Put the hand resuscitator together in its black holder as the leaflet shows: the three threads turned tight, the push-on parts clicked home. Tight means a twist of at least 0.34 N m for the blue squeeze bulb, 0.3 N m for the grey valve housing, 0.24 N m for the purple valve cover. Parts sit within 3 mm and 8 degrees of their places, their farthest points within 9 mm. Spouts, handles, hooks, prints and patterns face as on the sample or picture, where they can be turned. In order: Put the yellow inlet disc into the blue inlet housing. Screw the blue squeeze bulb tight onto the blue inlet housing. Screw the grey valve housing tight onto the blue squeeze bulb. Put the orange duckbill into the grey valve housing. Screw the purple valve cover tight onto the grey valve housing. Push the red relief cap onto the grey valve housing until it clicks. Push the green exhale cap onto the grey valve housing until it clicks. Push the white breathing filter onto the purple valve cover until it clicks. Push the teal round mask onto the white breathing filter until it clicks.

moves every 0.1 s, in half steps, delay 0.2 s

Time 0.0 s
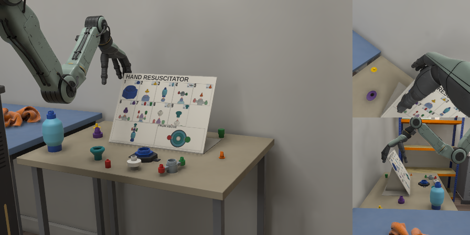C515 R430577723500600500542500591115t519487648i527625649m505626650r484626645e398569627

hold
Rm500498500
Ri497500500m500477498r500488501
Ri495500500m501448482r500451492
Ri493500499m502436455r502430465
Rm502454450r502440440
Rm502480465r504470448
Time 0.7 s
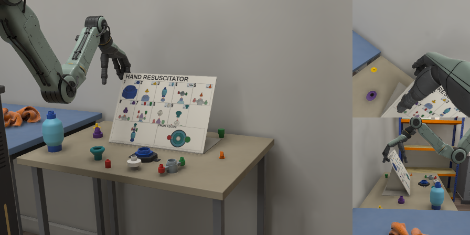C515 R430577723500600500542500591091t519487648i522623649m506572630r483578636e398569627

Rm501496486r501493470
Rm500498492
Ri500501500m500500494r500500492
R485502503501498498500t500503501i500497500r500500496
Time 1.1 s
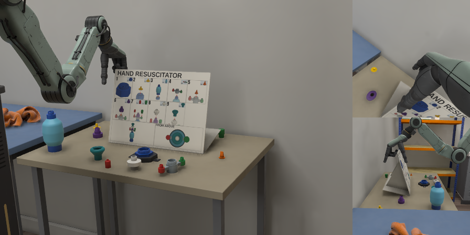C515 R431577723500600500542500591080t520487647i520621650m508553594r486548583e398569627

R459502506503496499500t500507501i500494500r500500499
R443518518505492499500t500510501i500491500
R441540533506490497500t500511500i500490500
R449560547504490498500t500510500i500490500
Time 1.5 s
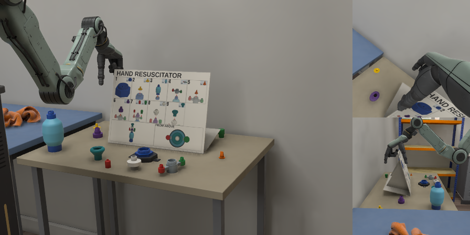C515 R422580726501600502538498593067t520496649i520612650m508553590r486548580e394570626

R462572557503490499500t500510500i500490500
R471578562504492500500t500511500i500490500
R472580563507492500500t500511500i500489500
R470578563505494499500t500511500i500489500
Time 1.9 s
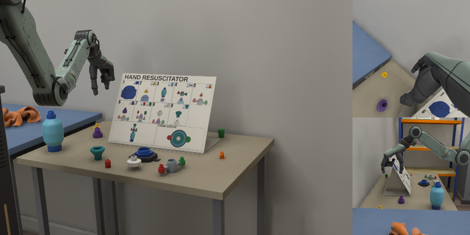C515 R414594737502600504532496595050t520507649i520601650m508553590r486548580e390570627

R467576564505494499500t500510500i500489500
R466576561507496500500t500510500i500489500
R463578555507496500500t499510500i500489500
R471568541t500510500i500495500
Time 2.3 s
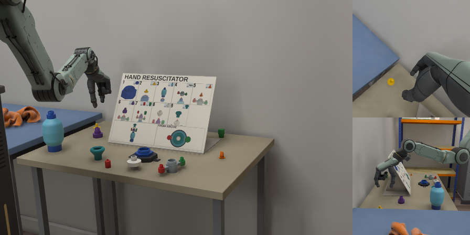C515 R406614752502600507527493596028t520522649i520585650m508553589r486548580e388567632

R480556526505498499500t500510500i500495500
R490536513t501500500
Rt501509498i502485497m500500498r500500498
Rt500501500i500498500m500500501r501500500
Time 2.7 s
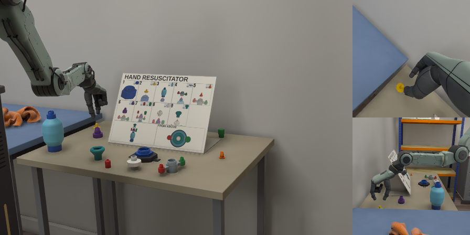C515 R402624757503600509526491596017t520530649i520579650m508553589r486548580e386564636

Rt500504500m500500501
R500500500t500505499i500498499m500500501r500500501
R502508501t499500500i500502500
R505520499t500502500i500498500
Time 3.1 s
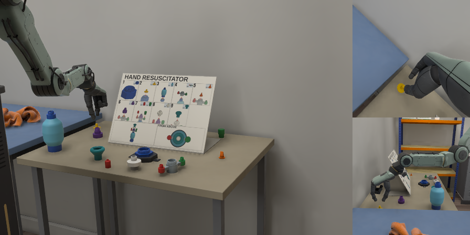C515 R402624757503599510526490596010t520535648i521575650m508553590r487548580e386564636

R505532499t499499501i499504501
R503540499500498500500
R501536498t500499500
R501528498500500500500
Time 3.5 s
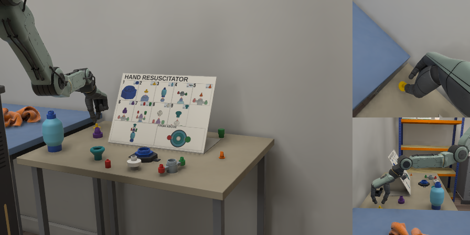C515 R403632757502600509525490596010t519535649i521577650m508553590r487548580e387563637

R500516500
R500506500
hold
hold
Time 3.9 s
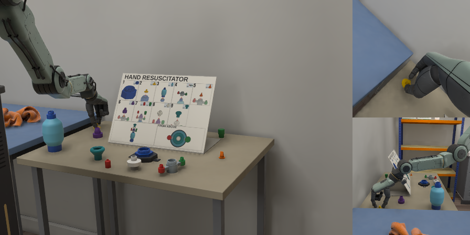C515 R403635757502600509525490596011t519535648i521577650m508553590r487548580e387563638

Rt500504500i500497500
Rt500505500i501496500
Ri501496500
Rt500504500i501496500
Rt500503500i500496500
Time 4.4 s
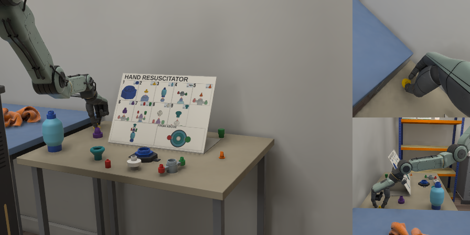C515 R403635757502600509525490596005t520539648i521573650m508553590r487548580e387563638

Rt500503500i500496500
Rt500504500i500496500
Rt500499500i500499500
Rt500503499i500497499m500500499r500500499
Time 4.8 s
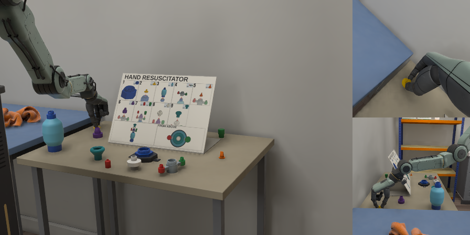C515 R403635757502600509525490596000t520542649i521570651m508553590r487548580e387563638

Rt500507498i501493498m500500496r500500497
Rt501510497i502491497r500500496
Rm500500496
Rt501510497i501491497m500500496r500500497
Rm500500496r500500497
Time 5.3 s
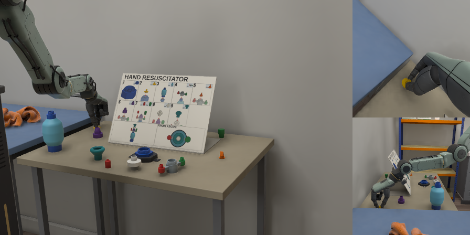C515 R403635757502600509525490596000t520543648i522568650m508553586r487548576e387563638

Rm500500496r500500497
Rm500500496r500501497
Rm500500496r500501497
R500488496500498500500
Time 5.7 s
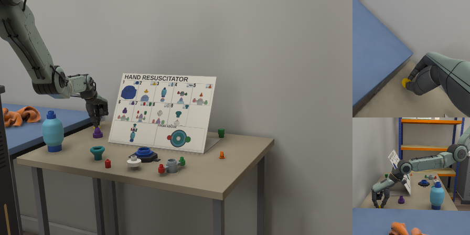C515 R403635757502600509525490596000t520543648i522568650m508553581r487549573e387563638

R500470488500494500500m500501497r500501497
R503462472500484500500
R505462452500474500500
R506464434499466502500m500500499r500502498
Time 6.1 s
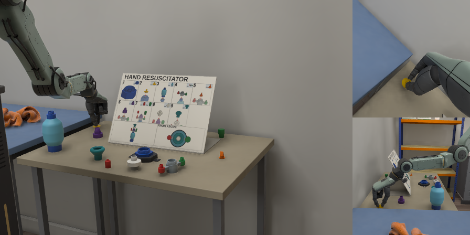C515 R403630755502600510522490597000t520547647i522564649m508554577r487550569e387566633

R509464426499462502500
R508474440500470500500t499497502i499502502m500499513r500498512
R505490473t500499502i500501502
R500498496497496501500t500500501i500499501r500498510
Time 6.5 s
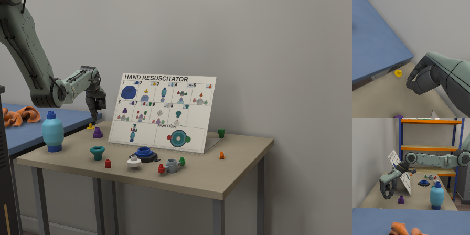C515 R405622740500599511495489599000t520548647i522564649m508553579r487551570e390574621

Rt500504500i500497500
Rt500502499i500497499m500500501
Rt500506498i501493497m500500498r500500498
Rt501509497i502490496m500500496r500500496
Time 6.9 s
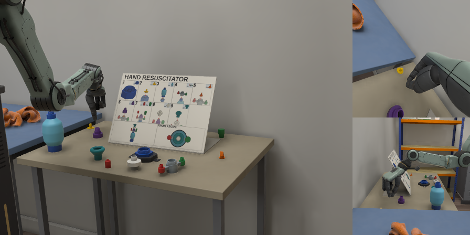C515 R405622739500600510494490599000t519548649i522564651m508553589r487549580e390574621

R499498502500508500500t501505498i501495498m500500497r500500497
R497494505500518500500t500496500i499505500m500499501r500500501
R490494517500526500500t500488500i498514500m500500503r500500503
R482494534500534500500t500487501i498514501m500500503r500500503
